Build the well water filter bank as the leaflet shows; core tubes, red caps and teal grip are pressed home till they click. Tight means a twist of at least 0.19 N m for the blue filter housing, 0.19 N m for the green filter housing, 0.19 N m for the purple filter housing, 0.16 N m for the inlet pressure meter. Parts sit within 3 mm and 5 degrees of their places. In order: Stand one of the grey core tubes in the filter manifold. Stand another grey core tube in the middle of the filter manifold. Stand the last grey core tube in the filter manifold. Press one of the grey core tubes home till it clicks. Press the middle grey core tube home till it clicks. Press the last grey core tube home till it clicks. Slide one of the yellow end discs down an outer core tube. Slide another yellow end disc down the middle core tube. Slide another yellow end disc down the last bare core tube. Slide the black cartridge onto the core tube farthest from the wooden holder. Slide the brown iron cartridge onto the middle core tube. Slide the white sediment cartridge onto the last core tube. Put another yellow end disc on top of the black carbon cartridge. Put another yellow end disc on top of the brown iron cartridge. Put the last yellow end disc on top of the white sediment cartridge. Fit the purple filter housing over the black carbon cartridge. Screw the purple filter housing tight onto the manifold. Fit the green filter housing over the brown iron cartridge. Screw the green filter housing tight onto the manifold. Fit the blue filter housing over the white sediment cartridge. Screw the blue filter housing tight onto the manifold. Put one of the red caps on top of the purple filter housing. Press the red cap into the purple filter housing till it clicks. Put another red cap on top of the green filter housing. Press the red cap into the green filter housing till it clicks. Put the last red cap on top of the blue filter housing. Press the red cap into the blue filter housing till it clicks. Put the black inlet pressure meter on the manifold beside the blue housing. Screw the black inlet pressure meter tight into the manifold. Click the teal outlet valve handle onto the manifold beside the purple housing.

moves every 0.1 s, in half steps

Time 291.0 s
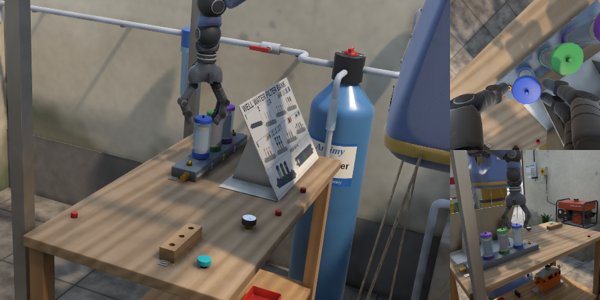C520 R492657739501600500592499540064t500456677i515542678m485543678e580510760

R502496496500398500500t500505500i500495500m500495500
R504498496500396500500e478472482
R502494496500414500500t500505500m500495500
R502494496500456500500t500505500i500496500m500495500
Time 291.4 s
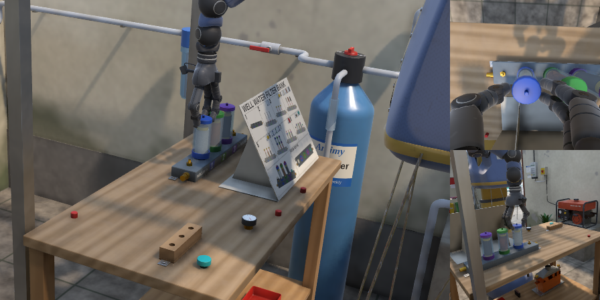C520 R493657739501600500539499592055t500461677i515538678m485538678e577503757

Rt500505500i500496500m500501500
Rt500505500i500500501m500501500
Rt500502500i500499500m500498500
R500498497500512500500t500508498i500493499m500492499e504522507
